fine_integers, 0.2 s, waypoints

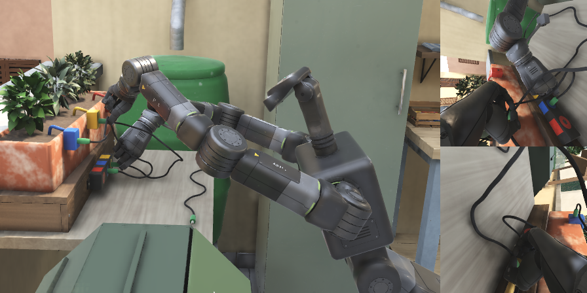R 699 -111 38, 62 -14 -77, 6 99 -14, 0, tips 18 37 105, 19 52 106, 7 44 66, -10 42 58, -22 41 52. L 718 -51 182, 58 1 -81, -1 100 1, 0, tips 18 -36 106, 19 -51 106, 7 -44 65, -10 -42 58, -21 -41 52. Base. Camera 425 1451 600, -1 -95 -30, -100 0 4
69936,-11090,3800,98,24567,-1977,0,1798,3698,10502,1922,5241,10643,669,4399,6579,-977,4226,5776,-2168,4143,5217,71774,-5088,18223,-65,25221,136,0,1765,-3641,10551,1935,-5148,10624,677,-4377,6541,-990,-4224,5767,-2135,-4111,5236,0,0,0

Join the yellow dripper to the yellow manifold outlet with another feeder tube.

69601,-10998,4322,86,24601,-1954,1401,1698,2498,10802,1722,6841,10743,569,4399,7379,-986,4020,6497,-2168,3943,5617,71499,-5018,18658,-108,25253,137,1386,1764,-2541,10651,1735,-6848,10724,575,-4354,7325,-990,-4024,6567,-2073,-3977,5906,34,-3,1
